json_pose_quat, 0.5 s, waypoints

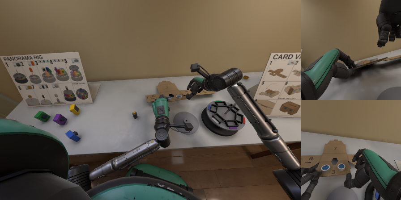R 535 -51 104, -9 38 -92, 99 -2 -10, 26, tips 17 18 106, 16 76 108, 6 44 73, -10 41 62, -22 40 57. L 480 51 69, 77 -1 -64, -59 -40 -70, 0, tips 15 -40 124, 24 -51 125, 6 -55 125, -10 -41 56, -22 -41 51. Base. Camera 133 22 506, 60 20 -78, 27 -96 -4
{"right": {"position": [0.535, -0.051, 0.104], "rotation": [0.172, -0.707, -0.678, -0.104], "gripper": 0.026, "thumb": [0.017, 0.018, 0.106], "index": [0.016, 0.076, 0.108], "middle": [0.006, 0.044, 0.073], "ring": [-0.010, 0.041, 0.062], "little": [-0.022, 0.040, 0.057]}, "left": {"position": [0.480, 0.051, 0.069], "rotation": [0.230, -0.757, 0.495, -0.358], "gripper": 0.000, "thumb": [0.015, -0.040, 0.124], "index": [0.024, -0.051, 0.125], "middle": [0.006, -0.055, 0.125], "ring": [-0.010, -0.041, 0.056], "little": [-0.022, -0.041, 0.051]}, "base": [0.000, 0.000, 0.000]}

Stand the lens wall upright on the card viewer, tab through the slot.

{"right": {"position": [0.536, -0.073, 0.142], "rotation": [0.096, -0.627, -0.735, -0.240], "thumb": [0.016, 0.018, 0.106], "middle": [0.006, 0.043, 0.074], "ring": [-0.010, 0.041, 0.065], "little": [-0.022, 0.040, 0.058]}, "left": {"position": [0.478, 0.094, 0.076], "rotation": [0.053, -0.799, 0.503, -0.325], "thumb": [0.017, -0.060, 0.115], "index": [0.021, -0.042, 0.121], "middle": [0.005, -0.046, 0.121], "ring": [-0.010, -0.043, 0.056], "little": [-0.021, -0.042, 0.051]}}
